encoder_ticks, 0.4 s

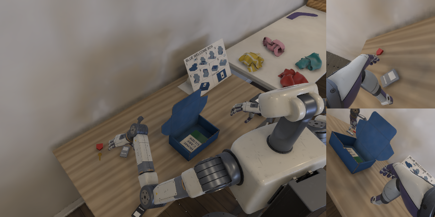R joints 67 80 -97 119 84 -9 -15, 469 -246 133, 24 24 -94, 66 67 34, 80, tips 15 0 124, 22 94 126, 4 94 126, -13 95 121, -27 92 108. L joints 19 30 -9 91 -2 -89 62, 566 440 55, 0 2 -100, -53 -85 -2, 96, tips 15 19 119, 21 -112 120, 4 -113 122, -13 -114 118, -29 -111 98. Torso joints 730. Base. Camera -231 522 1169, 65 -26 -72, -37 -93 1
2805,2961,941,3399,3004,1947,1880,80,15,0,124,22,94,126,4,94,126,-13,95,121,-27,92,108,2267,2390,1947,3086,2027,1037,2750,96,15,19,119,21,-112,120,4,-113,122,-13,-114,118,-29,-111,98,730,0,0,2048

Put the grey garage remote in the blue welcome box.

2805,2961,942,3399,3006,1946,1878,79,16,0,124,22,94,126,4,94,126,-13,95,121,-28,95,107,2258,2381,1929,3048,2016,1085,2778,96,15,14,122,21,-105,125,4,-107,125,-13,-108,121,-28,-105,101,730,0,0,2048
